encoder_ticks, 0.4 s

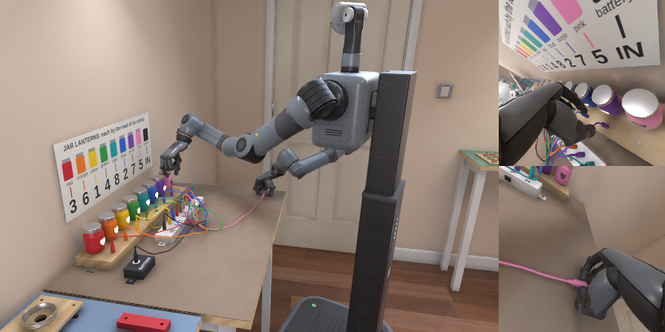R joints 9 31 -70 111 -19 -81 87, 388 -36 -2, 0 0 -100, 99 -16 0, 0, tips 17 34 106, 25 57 108, 6 44 66, -13 41 58. L joints 46 9 -22 57 -9 -103 92, 674 236 134, -7 0 -100, -27 -96 2, 9, tips 24 -26 124, 25 -67 125, 6 -35 75, -12 -33 68. Torso joints 728. Base. Camera -283 1255 617, 48 -82 -31, -86 -50 1
2149,2397,1251,3316,1834,1125,3035,0,17,34,106,25,57,108,6,44,66,-13,41,58,2572,2156,1802,2691,1940,880,3100,9,24,-26,124,25,-67,125,6,-35,75,-12,-33,68,728,0,0,2048

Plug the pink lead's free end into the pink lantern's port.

2150,2397,1257,3341,1838,1103,3021,0,18,41,104,25,51,106,6,45,64,-13,43,56,2509,2168,1809,2813,1935,877,3060,9,24,-25,124,25,-66,124,6,-35,75,-13,-33,68,728,0,0,2048
